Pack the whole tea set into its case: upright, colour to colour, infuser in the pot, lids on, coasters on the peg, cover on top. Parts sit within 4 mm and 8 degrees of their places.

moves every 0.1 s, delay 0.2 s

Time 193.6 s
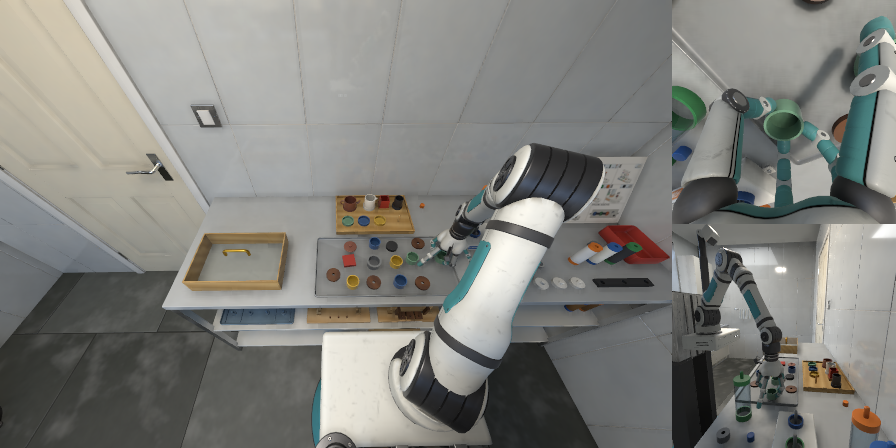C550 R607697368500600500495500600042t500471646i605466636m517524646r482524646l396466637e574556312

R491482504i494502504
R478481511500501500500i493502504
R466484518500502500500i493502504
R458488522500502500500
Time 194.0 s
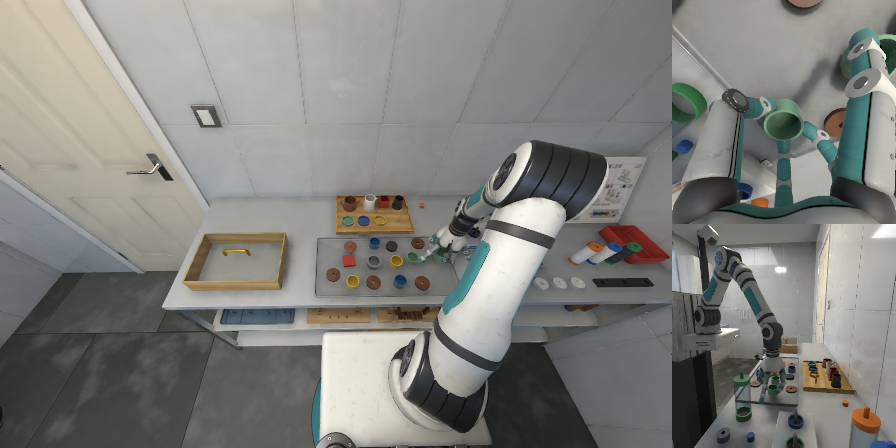C550 R604692369500600500495500600042t500471646i598468641m517524646r482524646l402468641e572553311

R455490523500502500500i496502502
R454492523500502500500
R454494523500502501500i497501501m492488494
R454496523500502501500
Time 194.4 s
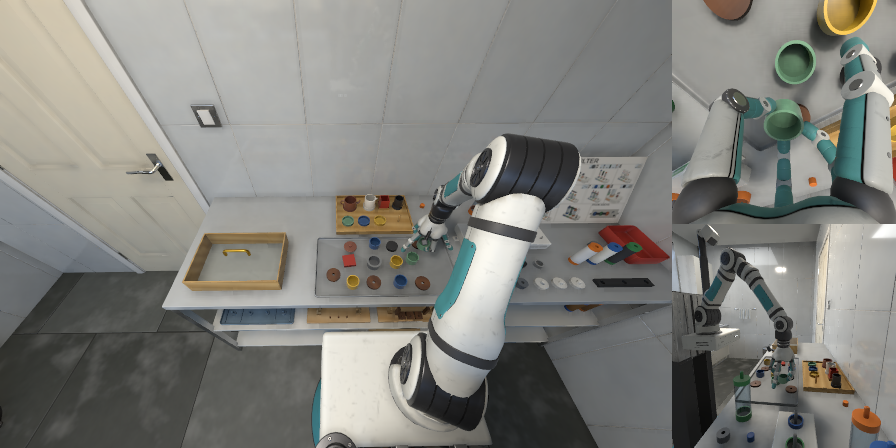C550 R586687379501600500498500600042t500471646i592470644m517524646r482524646l403469642e563551312

R454497524500502501500
R454498524501502500500
R454499523501502500500
R454499523501502501500
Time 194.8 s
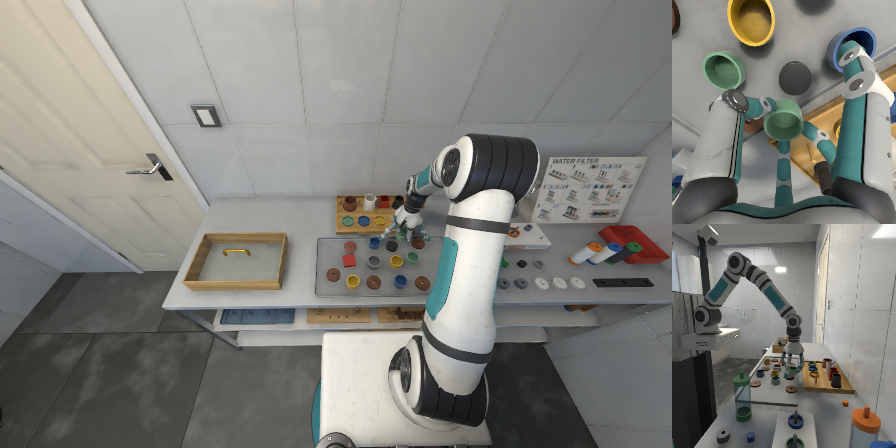C550 R566686391500600499501501600042t500471646i589471645m517524646r483524646l403469642e554553317

R455499524500502501500
R455499524500502500500
R454500524500502500500
R454500523501502501500
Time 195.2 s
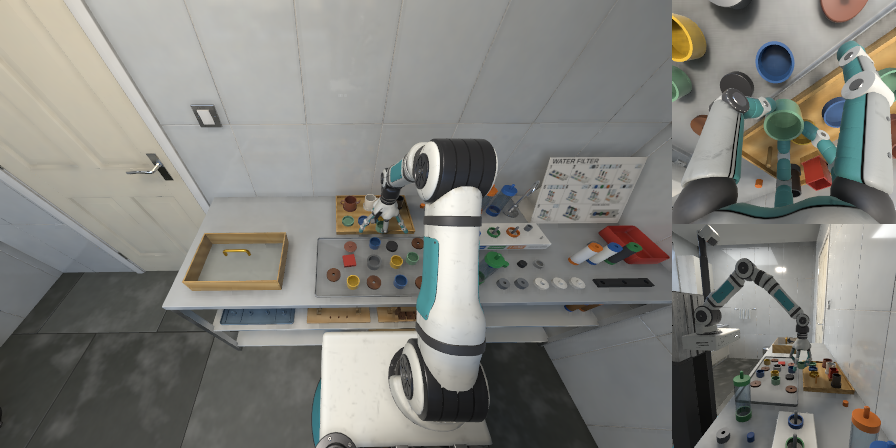C550 R546686402500600500504500600042t500471646i589471645m517524646r483524646l403469642e545557322

R455500523501502501500
R458500522501502501500
R462501520500502501500
R472500515
